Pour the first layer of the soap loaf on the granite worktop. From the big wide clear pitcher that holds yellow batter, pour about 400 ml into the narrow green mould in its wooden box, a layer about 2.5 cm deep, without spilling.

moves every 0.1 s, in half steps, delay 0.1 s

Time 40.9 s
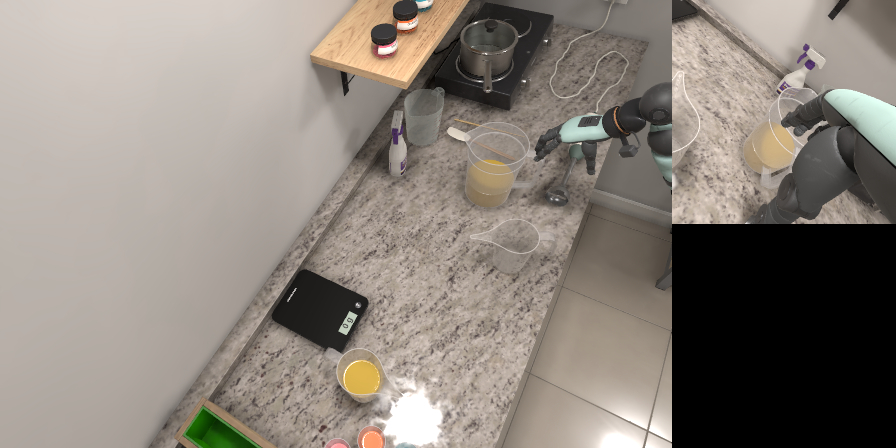C557 R608716419500600500414500552096t515488623i526605624m505606625r484606622l460602603e677728379

hold
R497500503501500502500t500503501i500497501m500496500r500496500l501497501
R494502508501500504500t500507501i499493501m500493500r501493500l501495503
R482506523501504508500t500510501i499490501m500490500r501490500l502493503
R470508542501506516500t500511500i499490500m500489500r501490500l501494503
R460506556505508521500t500510500i499490500m500489500r501489500l501495502
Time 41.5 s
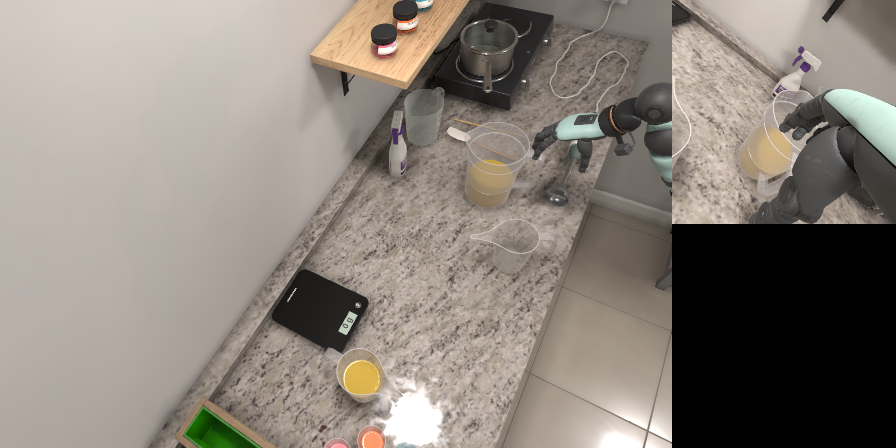C557 R606716422497600501415497553089t515495624i525598626m505599625r485599622l461597606e677728379

R454506564510512524500t500511500i499490500m500489500r501489500l501494502
R453504567512514523500t500506500i500496500m500495500r500495500l502492502
R456502563511516520500t500506500i500497500m500495500r500496500l502492502
R458500557511516515500t500502500i500500499m500499500r500497500l501495501e475492506
R463500546510514511500t500512500i500494500m500497500e464488506
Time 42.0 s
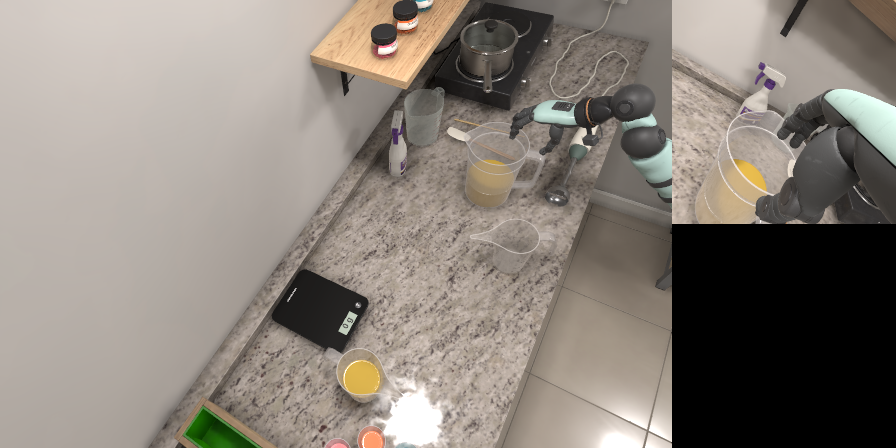C557 R592717440476597511425475561063t515509624i524586626m505586625r486586622l464585609e675727380

R470500536509514508500t500501500i500499500e468490505
R472500535508514506500t500503500i500497500
R465496539508516506500t500496500i500501500
R453492550511522507500t500497500
R446490552512528504500
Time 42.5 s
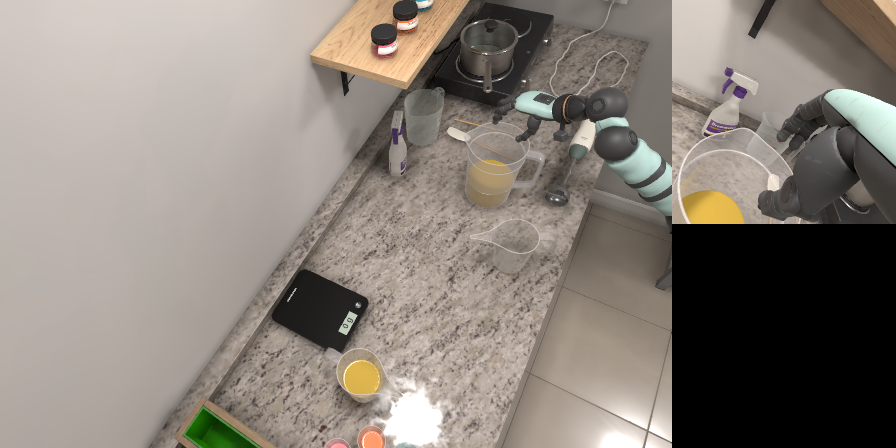C557 R582717452472593522437465569056t515512624i524583625m505584625r486584622l464584610e666724382

R445488550511530502500
R453484541511526501500
R464484531510522499500i500499500
R475486519508518497500
R487490511504510499500
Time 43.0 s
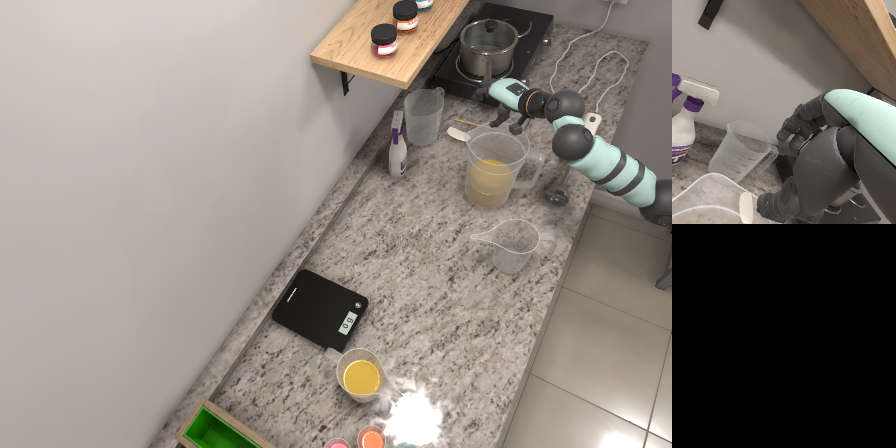C557 R570713464478590537455457578059t515510624i524584625m505584625r486584622l464584610e649714385

R495496504502504499500
hold
hold
hold
R499506503
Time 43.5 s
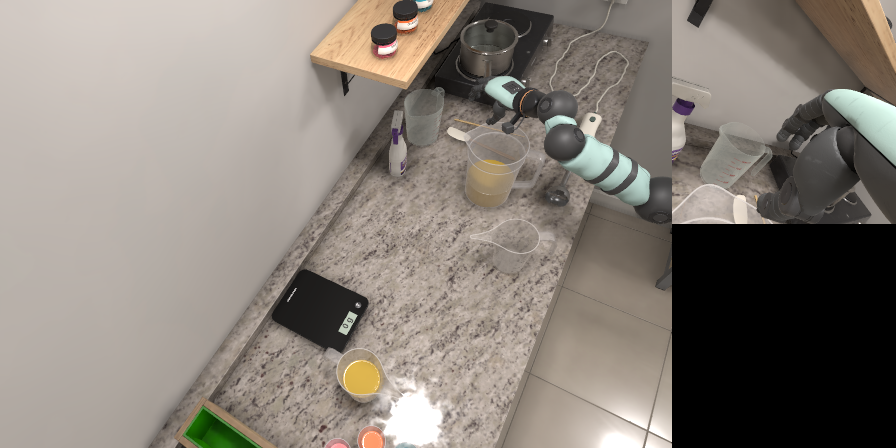C557 R569712465480590539458456579058t515510624i524583625m505584625r486584622l464584610e646712385

R499516503
R501530502
R501542502
R501550502
R501552502
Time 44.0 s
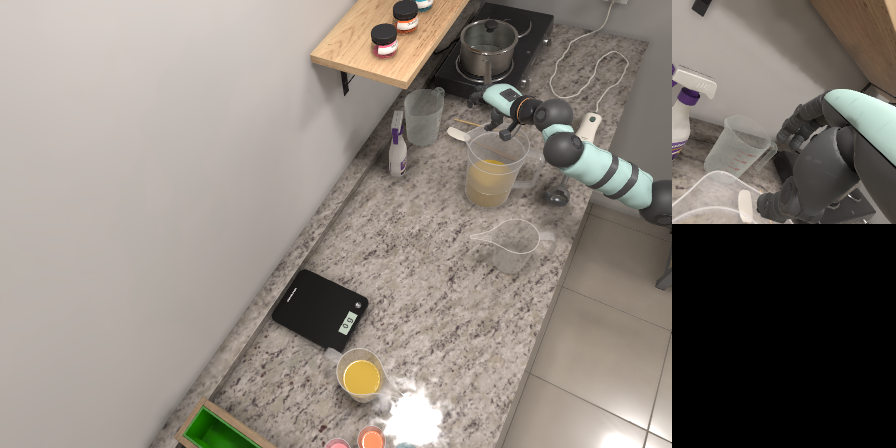C557 R569718466480590539458456579058t515510624i524583625m505584625r486584622l464584610e649714385

R500552500
R500550500
R500542500
R500534500
R500522500
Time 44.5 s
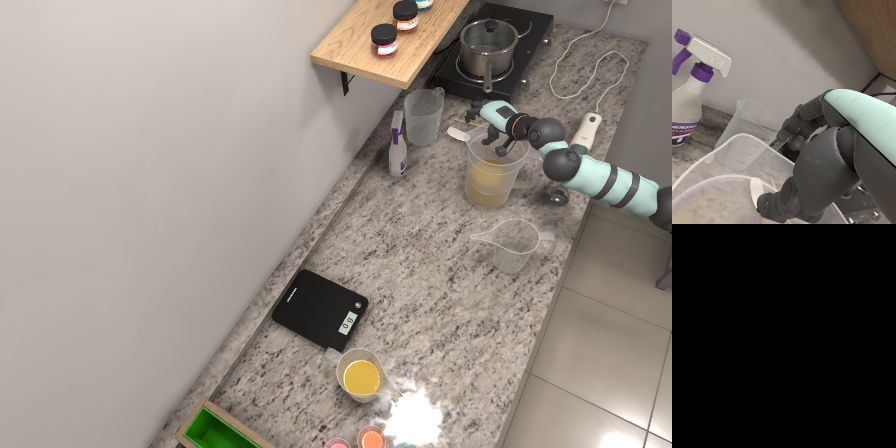C557 R569733466480590539458456579058t515510624i524583625m505584625r486584622l464584610e655718383

R502510499
R500502500
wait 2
Rt500502500i500498500m500498500r500498500l500499500
Rt500505500i500495500m500495500r500495500l501496500
Rm500495500
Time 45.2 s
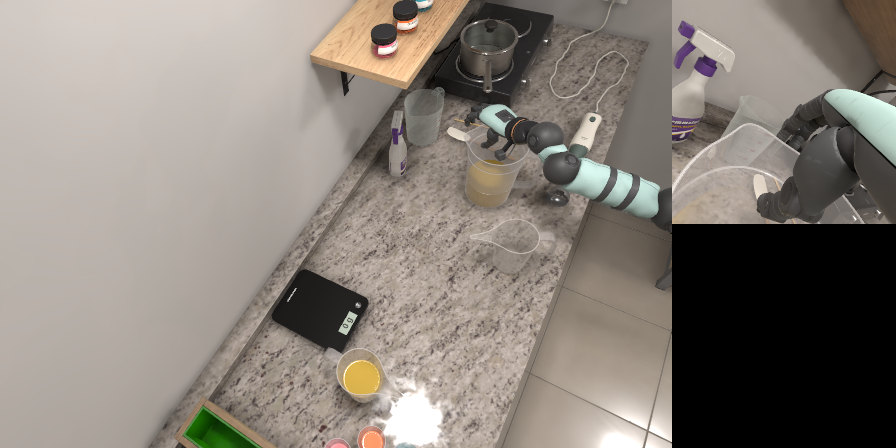C557 R569735466480590539458456579057t515511624i524582625m505583625r486583622l464583610e656719383

Rt500505500i500495500m500495500r500495500l501496500
Rt500504500i500495500m500495500r500495500l501496500
Rt500504500i500495500m500495500r500495500l501496500
Rt500504500i499495500m500495500r500495500l501496500
Rt500504500i499495500m500495500r500495500l501496500
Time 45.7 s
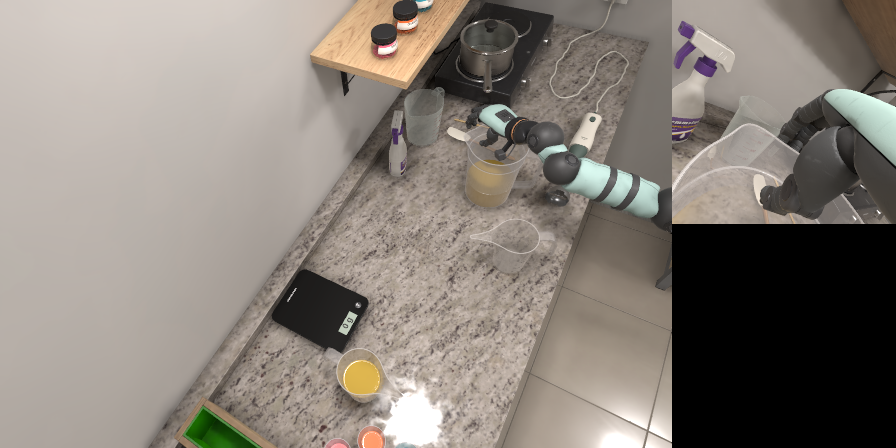C557 R569735466480590539458456579042t515518624i523574626m505574625r487575622l466576610e656719383

Rt500504500i499495500m500495500r500495500l501496500
Rt500504500i499494500m500495500r500495500l501496500
Rt500504500i499494500m500495500r500495500l501496500
Rt500505500i499494500m500495500r500495500l501495500
Rt500505500i499494500m500495500r500495500l501495500
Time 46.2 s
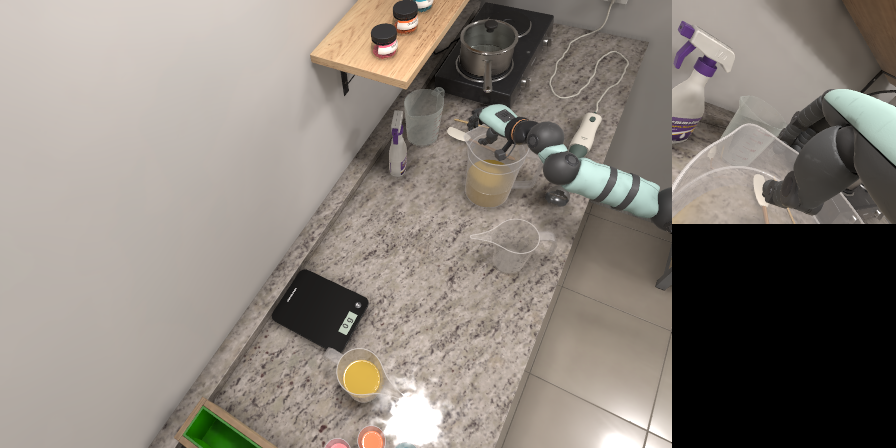C557 R569735466480590539458456579028t515524625i522565626m505567625r487567622l467570610e656719383

Rt500505500i499494500m500495500r500495500l501495500
Rt500505500i499494500m500495500r500495500l501494500
Rt500505500i499494500m500495500r500494500l501494500
Rt500505500i499494500m500495500r500494500l501494500
Rt500505500i499493500m500495500r501494500l501494500
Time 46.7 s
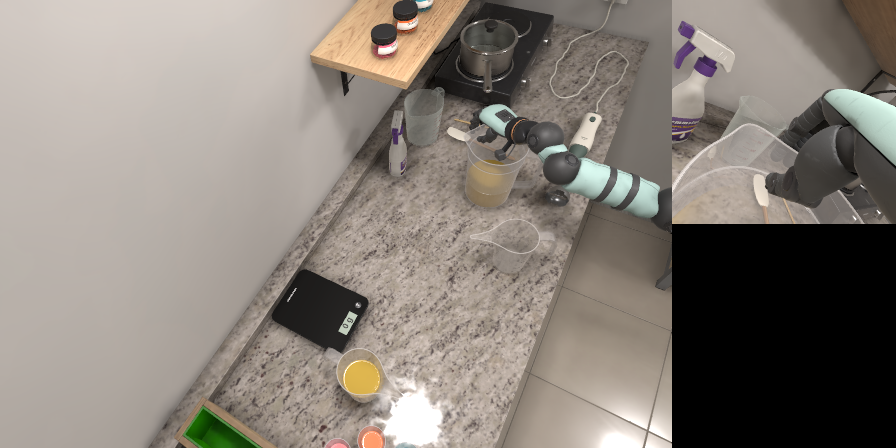C557 R569735466480590539458456579012t515531625i521556626m505559626r488559622l469561610e656719383

Rt500505500m500494500r501494500l501494500
Rt500501500i500497499m500494500r500495500l501494500
Rt500509497i499490497m500498499r500494500l501493500
Rt502524491i499482493m500496497r500494500l501493499
Rt504537482i498476489m500494495
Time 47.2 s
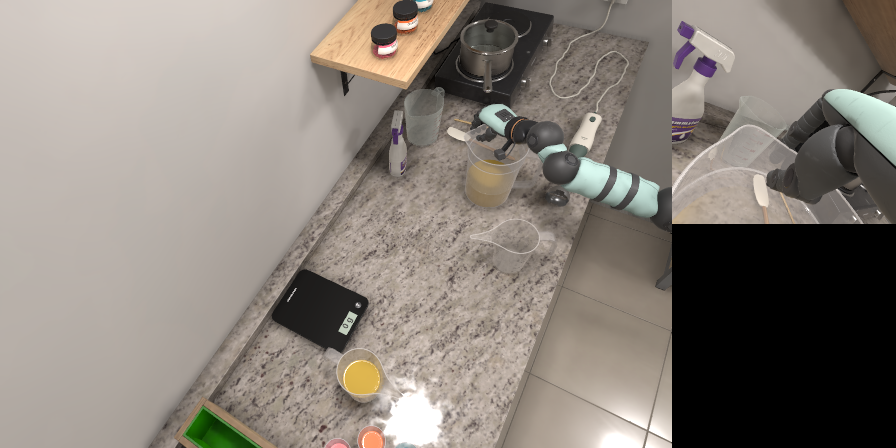C557 R569735466480590539458456579005t515534625i521555627m505552625r489550622l471552610e656719383

Rt506540479i498473487m500493495r501493497
Rt506539479i498477489l500498499
Ri498479490
Rm500494497l500498499
Rr501493496l500498499
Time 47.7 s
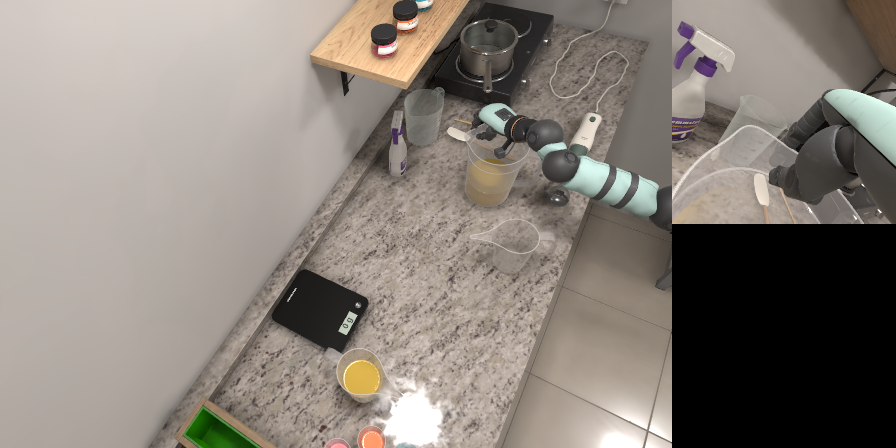C557 R569734466480591537457458580000t514536624i521551625m505551623r489549622l471550609e655718383

hold
Rt507537480l499499500
R501508497505500503500
R503510495508496504500
R499510492507490502500l499497499
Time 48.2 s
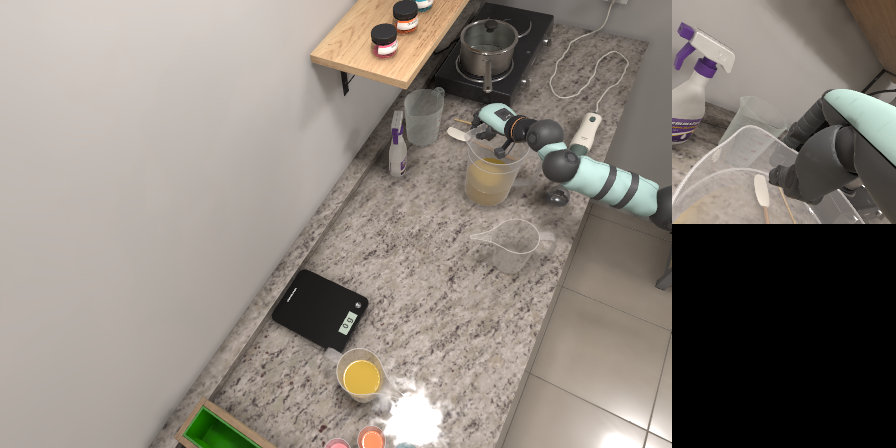C557 R568734466480590538457457580000t514536624i521551625m505551624r489549622l471550609e655718383

R497506491504484501500
R490504491505478503500
R490506489505472503500l499498499
R491506486503470503500l499499500
R493506485503468503500i498477489l499500500
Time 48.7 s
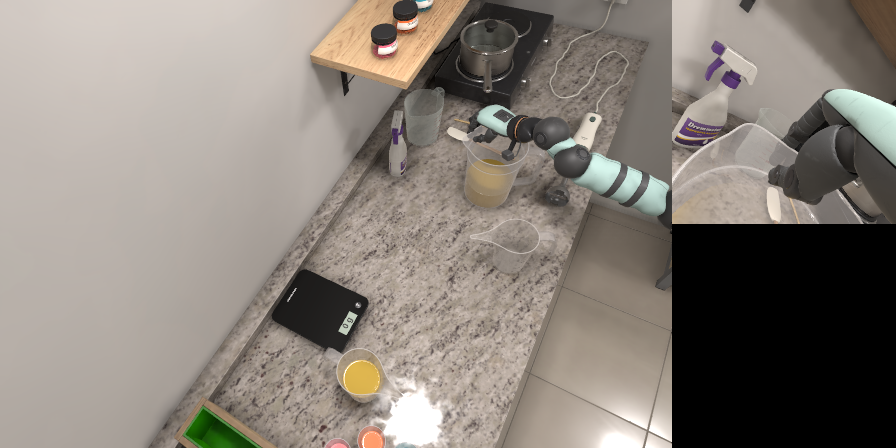C557 R566735463472590534443456569001t515536624i521553626m505551623r489548622l472549608e661721384

R492506484505468503500
R494506483505468503500
R494506483503468503500
R495506485503468503500
R496506482503468503500
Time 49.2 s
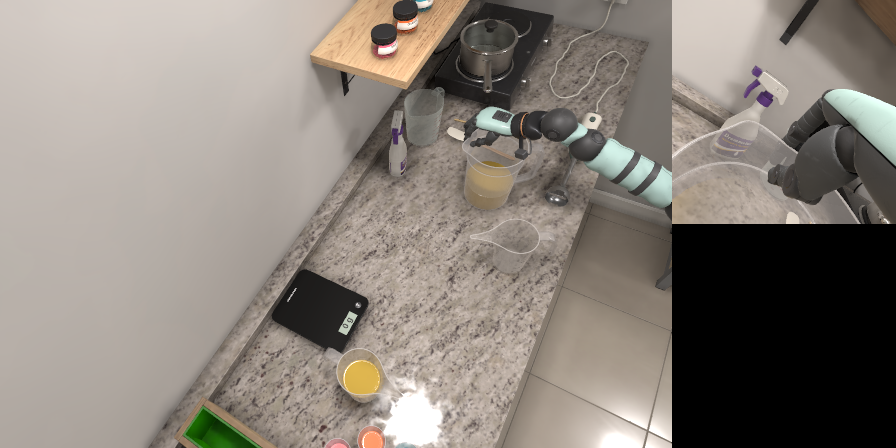C557 R563735459464590525425457550001t516536624i521554626m505550623r489546621l472549609e668723388

R498504482503468503500
R499506484503468503500i498475487m500495497r500496498
R499506484501468504500
R500506481501468504500
R501504483501468504500i498476489
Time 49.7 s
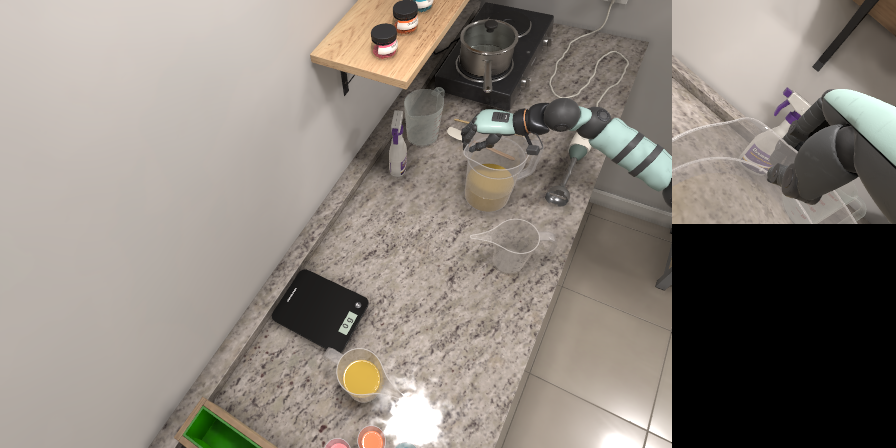C557 R562735454459590514414457527000t517537623i521553625m505550623r489545620l472549609e669721396

R501504483501468504500
R503504484501470504500
R504506486501476504500t503536481i498473487m500496498r500499500
R503506490501482504500
R504504492501488504500i498474488
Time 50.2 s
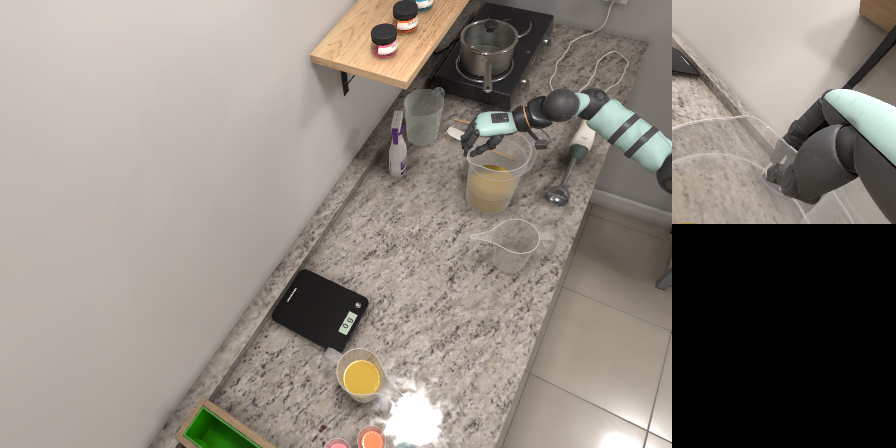C557 R561735450458590504410457506000t517537623i521555626m505550623r490544620l472549609e667716404

R503504497502492506500t502527488i498480492m500497498
Rt500510497i499493498m500499499
Rt500499500i500501500m500501500r500500499
Rr500501500l500501500
Ri500499499m500501500r500501500l500502500
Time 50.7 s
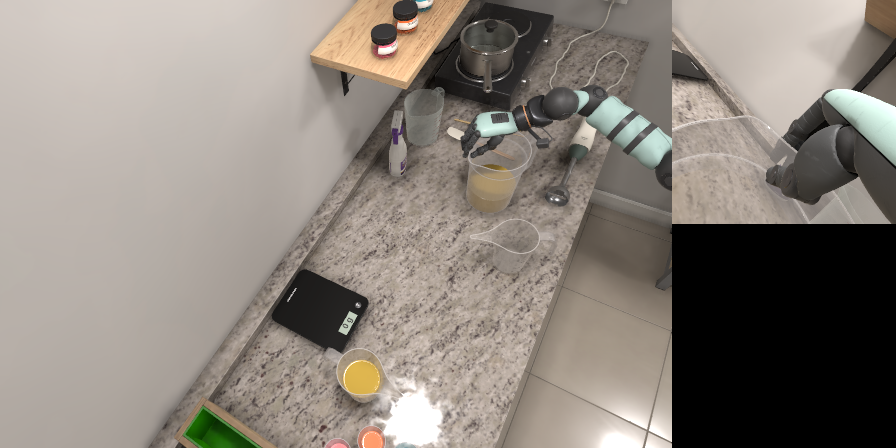C557 R561735449457590503410457502003t517536624i521557627m505550623r489544620l472549609e666715406

Rt500499500m500501500r500502500
Rt500497500i500501500m500503500r500503500l499504500
Rt499493500i501506499m500509500r499508500l498508500
Rt498490500i501513499m500512501r499513501l498511501
Rt498490501i501513498m500514502r498522502l497513501
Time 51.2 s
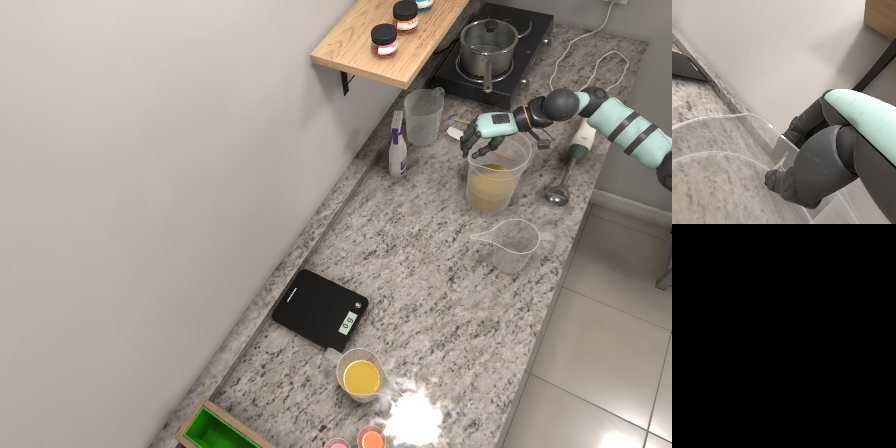C557 R562736449455590502410455501014t517531624i522561626m505557623r489550620l470556608e667716406

R500500500500500500500t499490500i501510499m500513501r499516501l497515501
Rt499490501i501507500m500512501r499515500l498512500
Rt499494500r499509500l498510500
Rt500498500
hold
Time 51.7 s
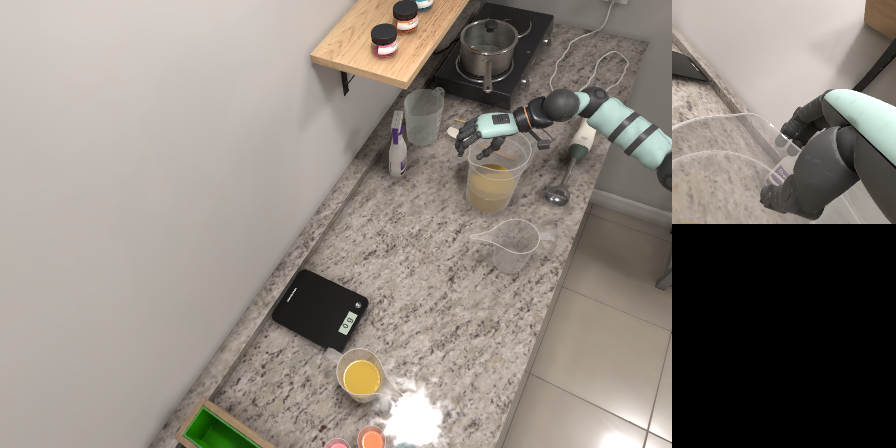C557 R562736449455590502410455501043t515517624i523576625m505575625r487574622l466575610e667716406

Rr500501500
R500498500
R500492500
R500484500
R500470500
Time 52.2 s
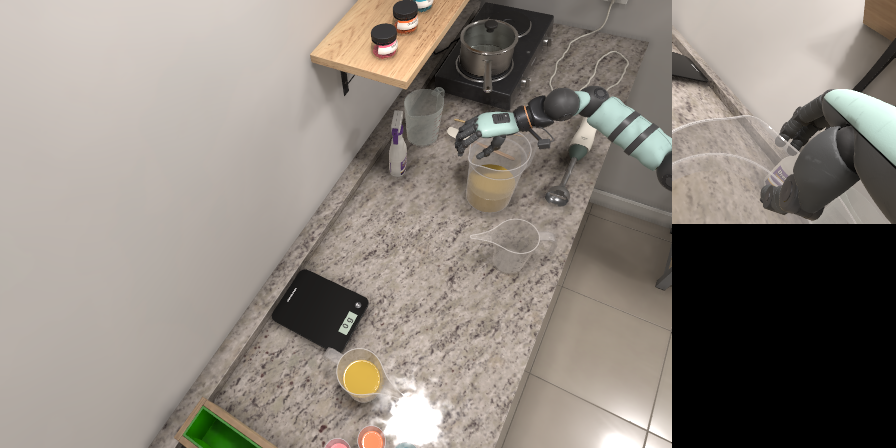C557 R562735449455589503410455501043t515518624i523576625m505576625r487576622l466576610e667716406

R500454500
R500448500
R499452498
R499464498
R500480500
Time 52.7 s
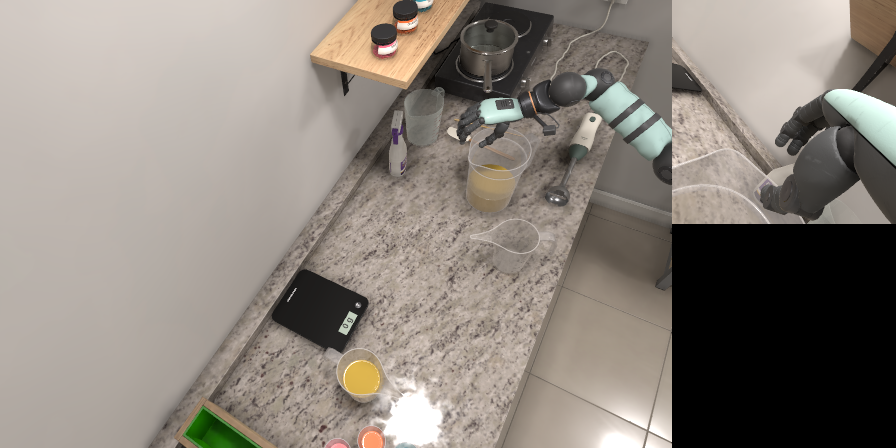C557 R562722449455589503411455501043t515518624i523576625m505576625r487576622l466576610e665713409

R502492499
R500496500
hold
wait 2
Rt515505501i501511500m500505501r500501500
Rt541527493i503531496m500521503r499512501l499504499
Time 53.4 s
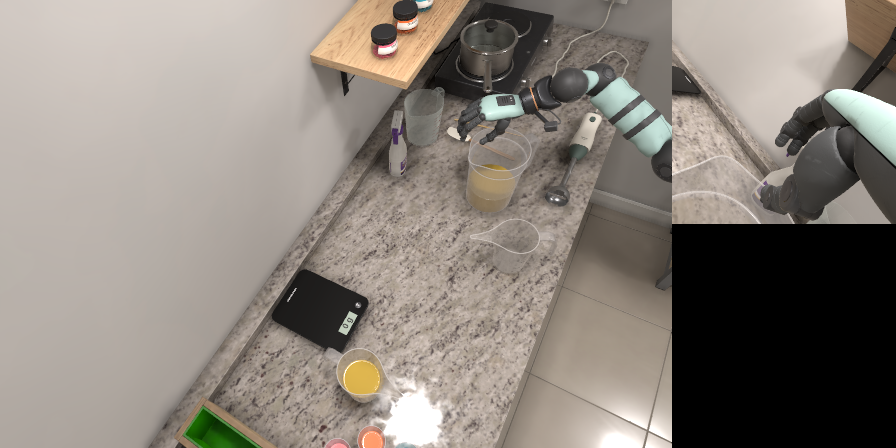C557 R562721449455590503410455501043t515518624i523576625m505576625r487576622l466576610e664712410

Rt551549477i506555482m500547498r497529499l496518496
Rt536564461i505550477m500560485r495556485l494530490
Rt503561457i504535476m500548480r495551480l492536481
Rt486540471m500526484r496536478l494527481
Rt485519487i500503496m500513488r499510492l498511491
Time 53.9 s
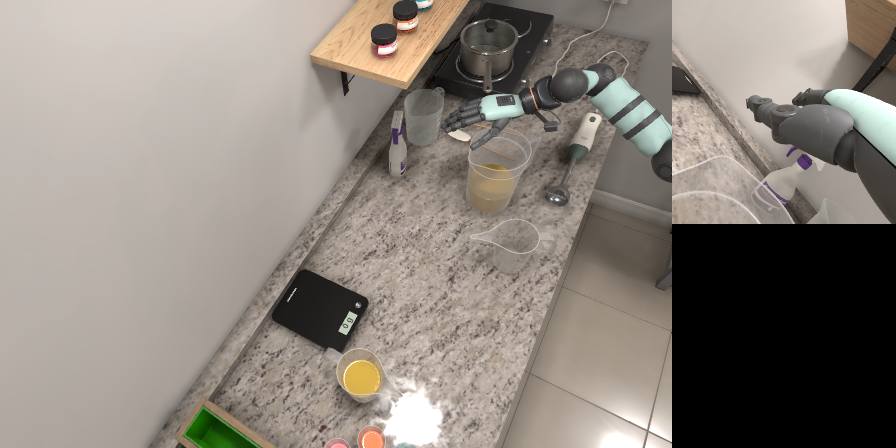C557 R562721449455589502410455501039t572583588i529637604m505638616r482629612l459606600e664712410

Ri499491507m500503497l499503497
Rt501500501i497469515m500483509r501489508l501497503
Rt505496503i495453509m500455514r503467513l504483509
Rt506494504i496455499m500445504r505449506l508464508
Rt503496503i497470492m500457494r504452496l509458499
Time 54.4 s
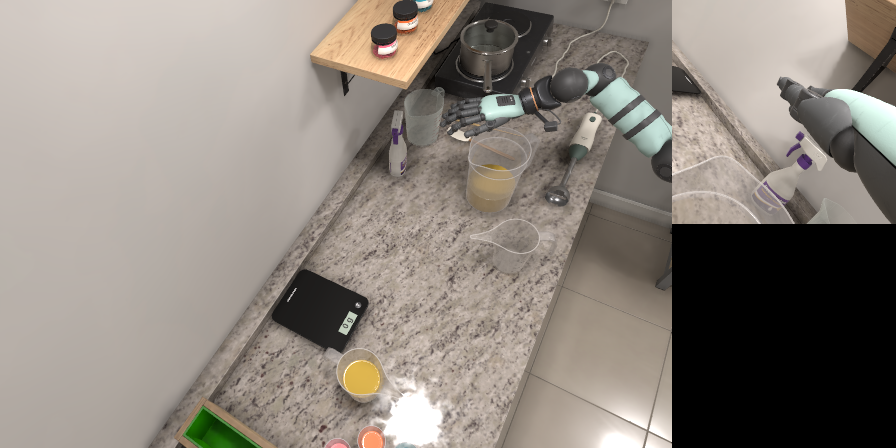C557 R562721449455589502410455501004t560601577i527611613m505628618r482627611l458613594e664712410

Rt503497502i499486494m500478492r502473492l506471494
hold
Rt501499500m500497499r500497498l501495497
hold
R503500501498502501500
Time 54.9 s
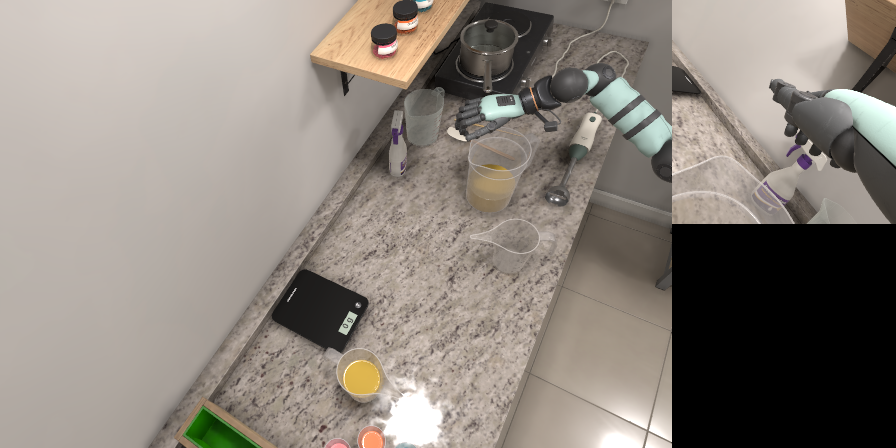C557 R562721449455590502410455501000t564596580i524580605m505584611r486579607l467569592e664712410

R508500506495504504500
R517498513490508508500
R526498521483512512500
R534500526477516514500
R537500528475516515500
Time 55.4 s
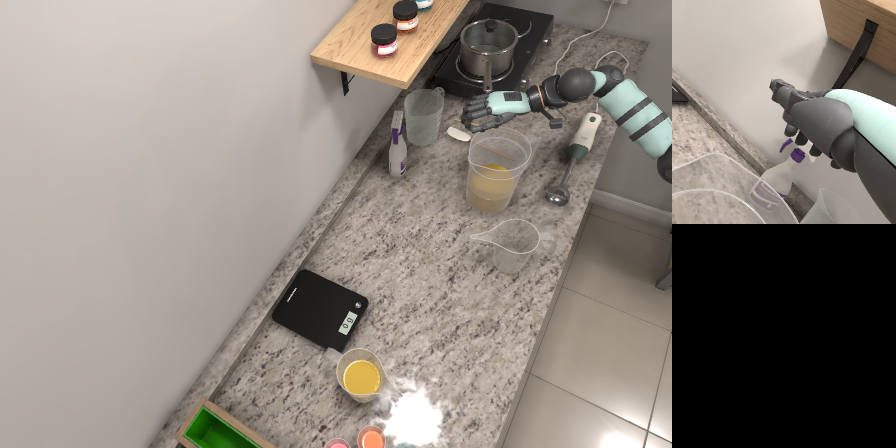C557 R566720452449586497414450513000t564596580i524580605m505584611r486578606l467568591e668714410

R537500528476516517500
R537502528478518516500
R536502526476518517500
R534502524477518518500
R534504524476516517500
